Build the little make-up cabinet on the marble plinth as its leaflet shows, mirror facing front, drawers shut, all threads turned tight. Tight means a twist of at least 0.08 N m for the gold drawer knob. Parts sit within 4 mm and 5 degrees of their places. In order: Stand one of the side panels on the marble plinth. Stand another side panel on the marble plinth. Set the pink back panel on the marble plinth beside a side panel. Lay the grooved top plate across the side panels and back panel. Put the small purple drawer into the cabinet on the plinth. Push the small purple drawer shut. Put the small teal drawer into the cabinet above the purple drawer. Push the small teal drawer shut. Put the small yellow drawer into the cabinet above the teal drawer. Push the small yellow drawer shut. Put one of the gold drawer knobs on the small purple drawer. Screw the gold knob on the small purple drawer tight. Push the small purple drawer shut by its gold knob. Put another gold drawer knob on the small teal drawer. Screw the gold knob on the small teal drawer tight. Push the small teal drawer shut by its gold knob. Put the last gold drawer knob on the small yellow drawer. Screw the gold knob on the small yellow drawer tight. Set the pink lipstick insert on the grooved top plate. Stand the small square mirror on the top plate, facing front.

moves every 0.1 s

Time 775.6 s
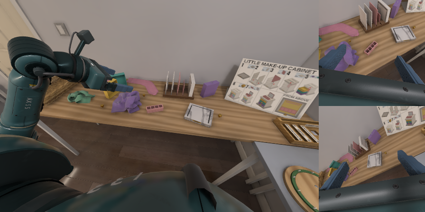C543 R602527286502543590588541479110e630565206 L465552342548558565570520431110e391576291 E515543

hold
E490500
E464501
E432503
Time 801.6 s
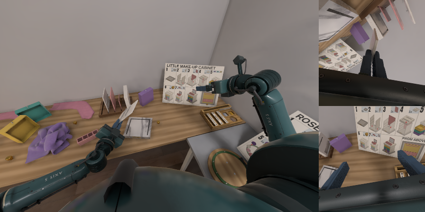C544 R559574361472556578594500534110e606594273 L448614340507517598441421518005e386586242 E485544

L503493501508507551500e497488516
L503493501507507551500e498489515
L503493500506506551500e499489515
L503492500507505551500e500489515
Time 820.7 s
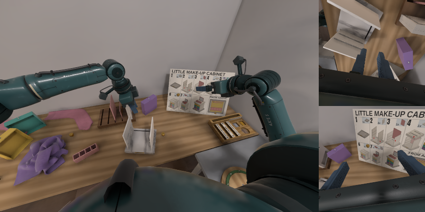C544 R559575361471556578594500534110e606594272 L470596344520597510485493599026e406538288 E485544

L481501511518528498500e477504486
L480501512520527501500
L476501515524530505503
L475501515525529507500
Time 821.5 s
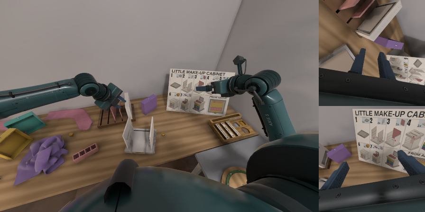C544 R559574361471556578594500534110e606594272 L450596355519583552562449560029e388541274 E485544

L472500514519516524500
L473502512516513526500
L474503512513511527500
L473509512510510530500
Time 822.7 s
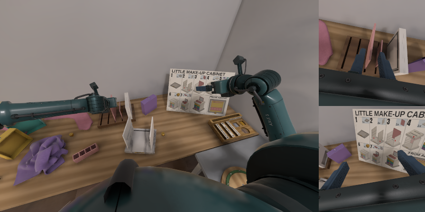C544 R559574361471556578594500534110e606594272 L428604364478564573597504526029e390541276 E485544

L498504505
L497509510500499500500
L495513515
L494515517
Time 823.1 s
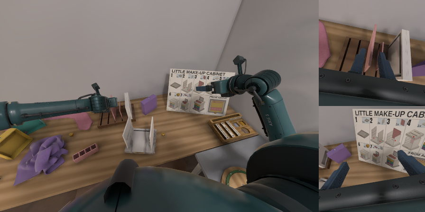C544 R559574361472556578594500534110e606594272 L427608369477564573596504527029e392543278 E485544

L494515518
L495515517
L496513514
L497510510
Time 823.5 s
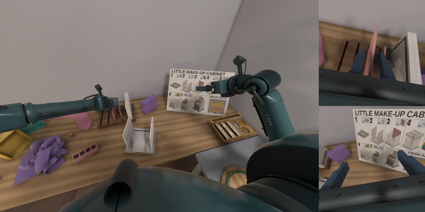C544 R559574361472556578594500534110e606594272 L425614375477564573596504527029e396547281 E485544

L498505506
hold
hold
L500500500500500500471
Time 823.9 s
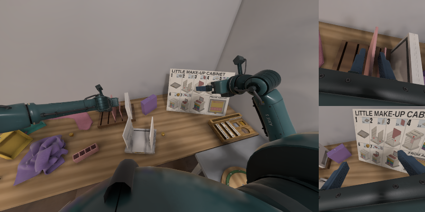C544 R559574361471556578594500534110e606594272 L424615376477564573596504526029e397548281 E485544

hold
hold
hold
hold
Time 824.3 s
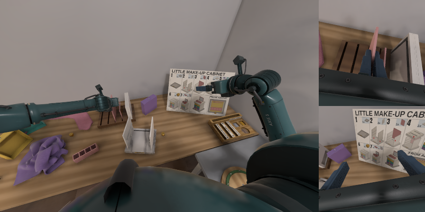C544 R559574361471556578594500534110e606594272 L424615376477564573596504526006e397548281 E485544

hold
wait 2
L500491500
L500480500
L500467500500498498500
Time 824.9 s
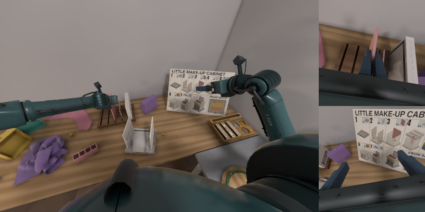C544 R559574361471556578594500534110e606594272 L424610376477564573596504527006e396546281 E485544

L501459499500497497500e495475498
L503450499501494493500e496472497
L505445498501490489500
L506443497501488487500
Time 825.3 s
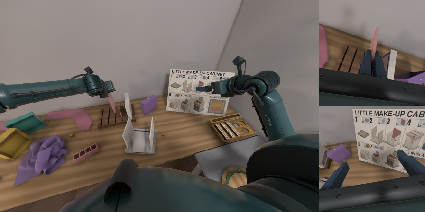C544 R559575361471556578594500534110e606594272 L426589376477567571592492537006e394535279 E485544

L506441497501488487500
L506441497502487486500
L507442497502484484500
L510453496501477478500e509482503
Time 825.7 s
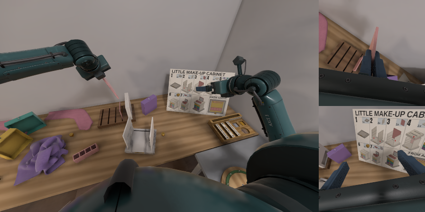C544 R559575361471556578594500534110e606594272 L429564374478570568578471556006e394526278 E485544

L514466494501470471500e511486505
L517482493501466467500
L517494492500465467500
L516501492499463467500
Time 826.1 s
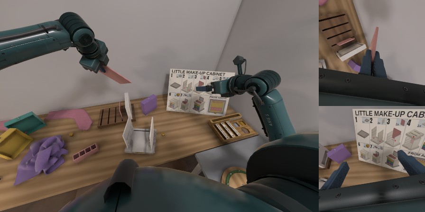C544 R559575361472556578594500534110e606594272 L436557371483580558521446581006e399523281 E485544

L517501492498463468500
L517502491497462468500
L517501491495462469500e508502506
L518501491493462470500
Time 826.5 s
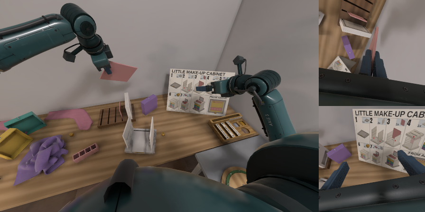C544 R559574361472556578594500534110e607594272 L443558367493589546451457576006e402525284 E485544

L518500492492462471500
L518501492491462472500
L518501491489462473500
L518501491487462475500
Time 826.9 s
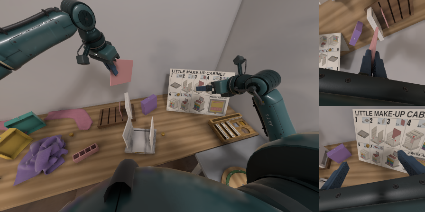C544 R559574361472556578594500534110e607594272 L451559363509594532407496538006e405528286 E485544

L519500491485462476500e507503505
L519499491483463476500e505503503
L519499491482464477500
L518499491479464478500
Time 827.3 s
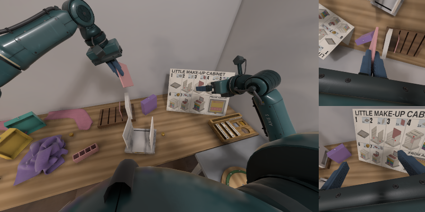C544 R559574361471556578594500534110e606594272 L459558360529594517407532480006e408530288 E485544

L518498492477465479500
L519499491476466481500
L519499491474467482500
L519503492472468482500
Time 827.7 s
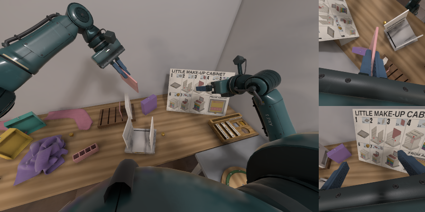C544 R559574361471556578594500534110e606594272 L467558356550586503441536427006e410534290 E485544

L518511493472469483500e497518499
L516528493475473485500e491526496
L513543494478479488500e491534493
L510554495481485491500e497537495
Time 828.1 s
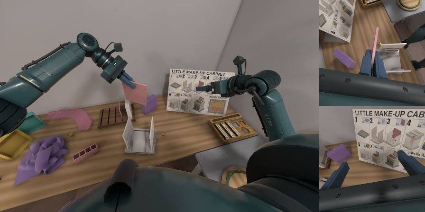C544 R559574361471556578594500534110e606594272 L473572353567574495478513403006e408545289 E485544

L509556497484488493500e501536495
L508555497487490494500e502533494
L507554496488491494500e504531495
L505547495490493496500
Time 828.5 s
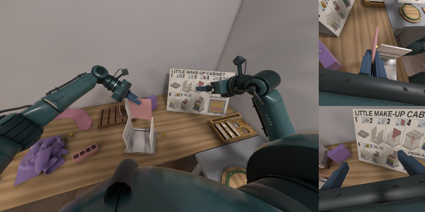C544 R559575361471556578594500534110e606594272 L477596352575566491493495400006e409560287 E485544

L503540493493495497500
L501528492
L500519492499499499500
L500509495
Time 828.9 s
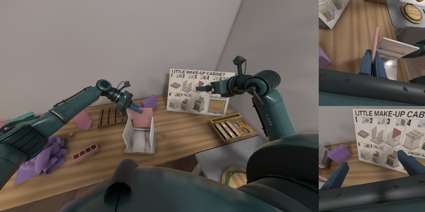C544 R559575361471556578594500534110e606594272 L477607349577564491496491401006e409568284 E485544

hold
hold
hold
L499502499500500501500
L499504498
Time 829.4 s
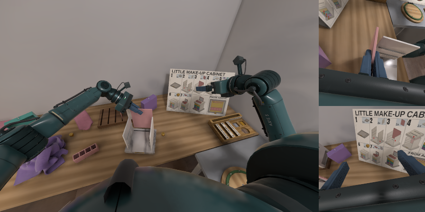C544 R559575361471556578594500534110e606594272 L477608348576564491496491401006e409568283 E485544

L499505497499500501500
L499505497
L499504497
L499503496
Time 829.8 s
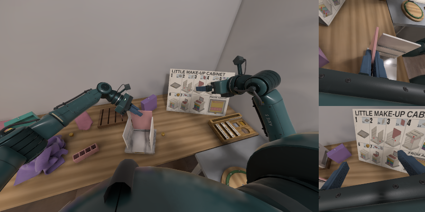C544 R559575361471556578594500534110e606594272 L477610347576565490496490401006e408569283 E485544

L500501495
L500500495
L500500494500500500500
L500500494502500500500
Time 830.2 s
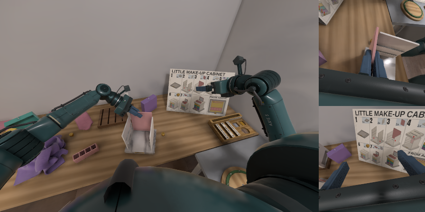C544 R559575361471556578594500534110e606594272 L477610345576565491496491401006e406570281 E485544

L500500495504500500500
L500499495505500499500
L499499495505500499500
L499499495505500500500
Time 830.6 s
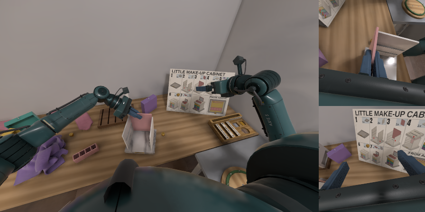C544 R559575361471556578594500534110e606594272 L476610343576565496496498400006e403571278 E485544

L500501496503500500500
L500504498
L500505500
L500505500
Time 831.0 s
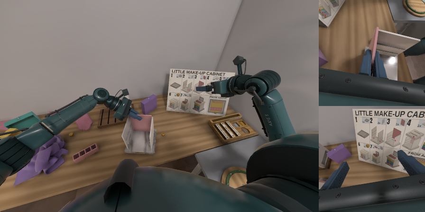C544 R559575361471556578594500534110e606594272 L476612342576565497496500400006e402572277 E485544

L500505500
L500506499500500500500
L500506499
L500506499
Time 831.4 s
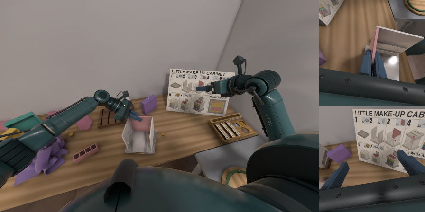C544 R559575361471556578594500534110e606594272 L476614342576565497496500400006e402573276 E485544

L500504499500500500500
hold
hold
L500501500
hold
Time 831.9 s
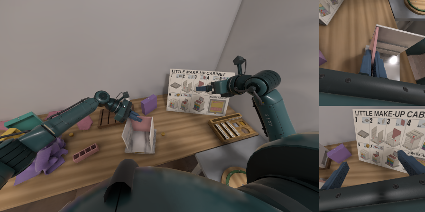C544 R559575361471556578594500534110e606594272 L476615342576565497496500400006e402574276 E485544

hold
L501501500500500500514
hold
hold
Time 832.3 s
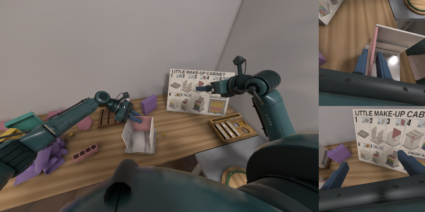C544 R559575361471556578594500534110e606594272 L476615342576565497496500400020e402574276 E485544

hold
R495501500499500501496 L496496500
R486504500496499504500 L489490500e491492497
R473509500492499507491 L480483501500499500500e486488496
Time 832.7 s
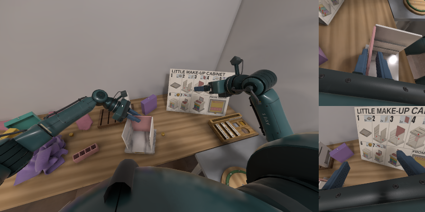C544 R555576361469558575594505535102e605594274 L473612342576565498496501400020e401572276 E485544

R460513501489498511500 L471477501
R450517501487498513491 L463474498501492500500
R445518501485497514500e467511523 L457475492501482499500
R443517500485497513490e462512523 L452477487501472498500
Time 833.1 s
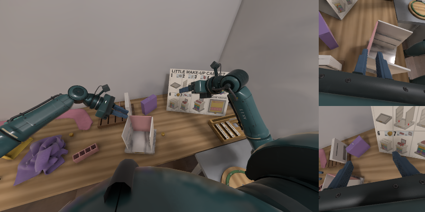C544 R533583361454565561589530535084e595598283 L457602340575565512515502401020e389568267 E485544

R444517500486497510500e463510521 L449478485501467498500
R451516500489497507493e468507517 L451480484501467498500
R462512501492497504500e474504513 L456482486501470498500
R465512501494498501493 L462484487501474498500
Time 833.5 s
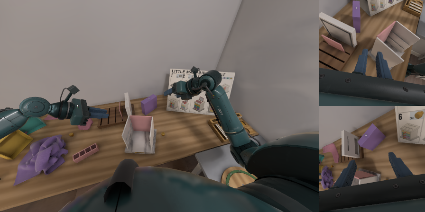C544 R514589361447569549585542533068e582600291 L437593333563562547558503419020e373560242 E485544

R461513502494498499500 L466486489501477499500
R458514502495498497493 L465487489501477499500
R458514503497499495500 L462487488501476499500
R468511502499500496500 L469489490501480498500
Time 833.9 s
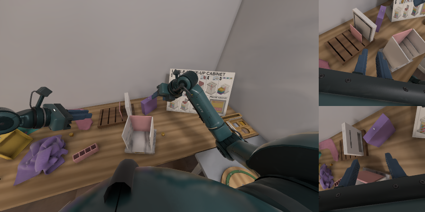C544 R496595362450574544586540532058e570600297 L422587328544560567582504443020e368552225 E485544

R485505500500500498500 L485494495e499499483
R498502500 Le502511497
Le502514499
R500500500 Le503516500
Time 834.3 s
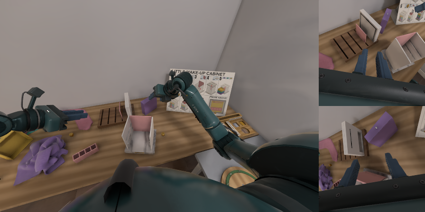C544 R494596362450575544586539532058e567600298 L420587328542559569584503447020e368554221 E485544

Le503517498
L500500500e504518499
Le505520499
Le507522501
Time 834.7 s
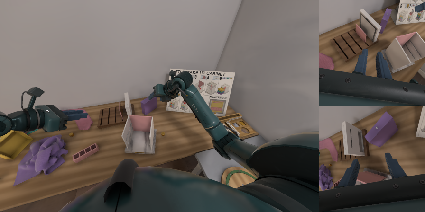C544 R494595362450575544586539532058e567600298 L420587328542560569584503446020e370562220 E485544

Le508524501
Le510528501
Le513531503
Le516533504
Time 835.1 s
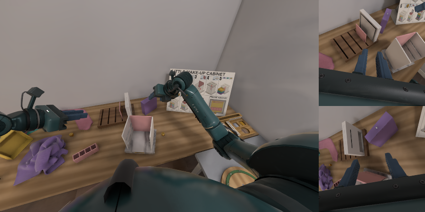C544 R494595362450575544586539532058e567600298 L420587327542560569584503446020e374573221 E485544

Le519534506
L500499501e521534508
Le524534510
Le526533511
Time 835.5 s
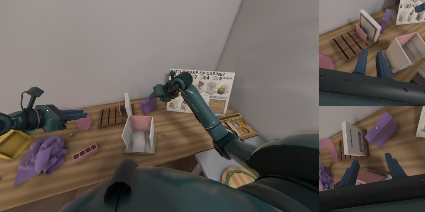C544 R494596362450575544586539532058e567600298 L420587328542560569584502446020e383587224 E485544

Le529532513
L500500500500500501500e531530515
Le533527517
Le534524519
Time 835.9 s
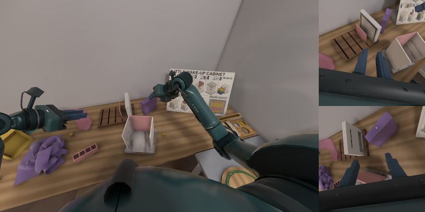C544 R494596362450575544586539532058e567600298 L420587327542560569584503446020e396600230 E485544

Le535521520
Le536518521
R499501500500500500497 L499499500500499500500e535514520
R489504501500500498500 L488495496501492500500e523509509
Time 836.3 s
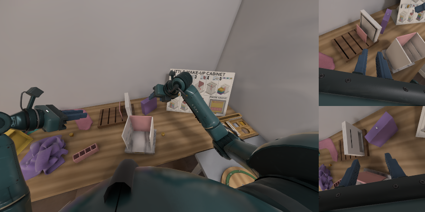C544 R493596362450575544587538532055e567600298 L419586327541559570585503448020e411608239 E485544

R476509502501500496496 L474490492501483499500
R462512504505502493500 L459486486501474499500
R453514506508504491497e475488516 L450482482501469499500
R453514506510504490500e480479523 L452482482502470498500
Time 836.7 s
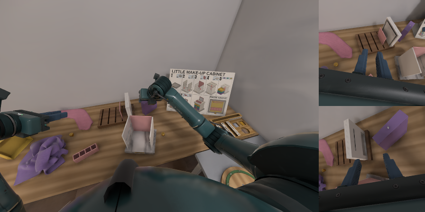C544 R477601364460576551591526532050e558597303 L401580321512557581599502484020e413609237 E485544

R456514507512505490500e481475525 L457484483502473498500
R457513506513505491500e480465530 L464487486501477499500e505500508
R457511505513505492500e475453533 L473490489500483500500e511500516
R463510506513505492500e469452527 L482493493500488500500e511500516
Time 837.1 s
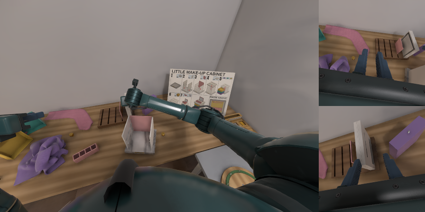C544 R458607366474569568595507529050e548582315 L388575315488556582599500514020e415609239 E485544

R472508505510505494500e469464515 L491497497500494500500e506500509
R482505503506503496500e476479506
R491502502503501498500e488490502
hold
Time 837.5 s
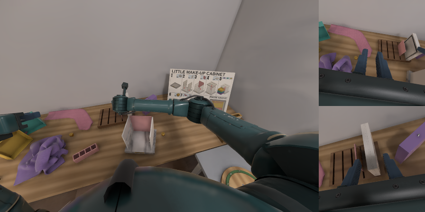C544 R452608367481564574597500526050e538572319 L386574315486556582598500517020e416609241 E485544

hold
hold
R498505503500499500500e498495502
R495510508e495491503
R493513513501498499500e492489502 L500500500
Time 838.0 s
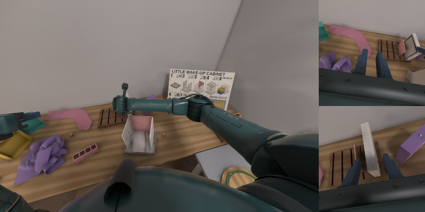C544 R451610369480564574596500527050e537570319 L386574315486556582599500517020e416609241 E485544

R493516515e490490501
R493516516e487490500
R495515517e488493499
R495512515e488494498
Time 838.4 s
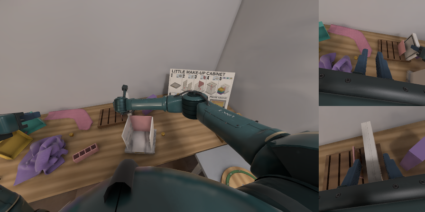C544 R448617376479564574596498528050e532566319 L386574315486556582599500517020e416609241 E485544

R497510510e491496498
R498504505
R500501502
hold
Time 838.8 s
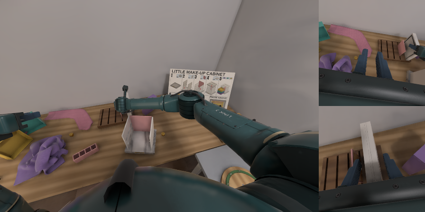C544 R447620379479564574596498528050e529565319 L386574315486556582599500517020e416609241 E485544

R500500500500500500460
R500500500500500500460
R500500500500500500460
R500500500500500500463
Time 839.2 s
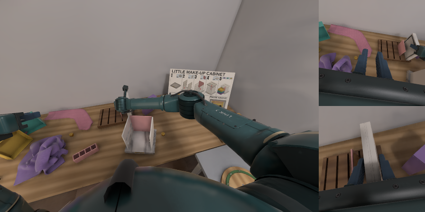C544 R447620379479564574596498528028e529565319 L386574315486556582599500517020e416609241 E485544

hold
hold
hold
hold
R499491499e502492503
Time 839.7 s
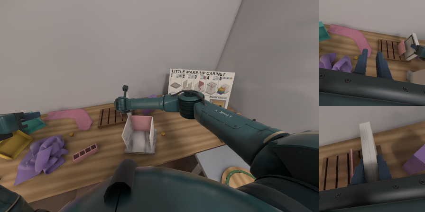C544 R447619379479564574596498528024e529565319 L386574315486556582599500517020e416609241 E485544

R499481499e503482506
R500468497497502501500e504476508
R502461492492505502500
R504459482483510502500
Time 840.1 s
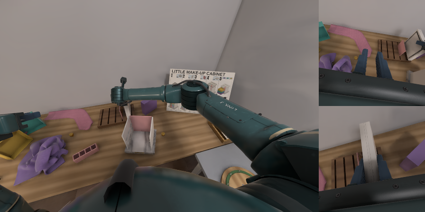C544 R448607377482570569597502523024e530557322 L386574315486556582599500517020e416609241 E485544

R506460474476515503500
R506461469471517504500
R506462468470518503500
R506466468471518503500
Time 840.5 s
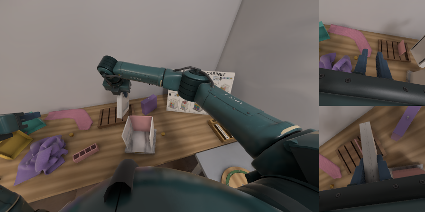C544 R451591364493592538599510494024e528548322 L386574315486556582599500517020e416609241 E485544

R505472468472518503500
R505479473475516503500
R504484476478514502500
R504486475476514502500
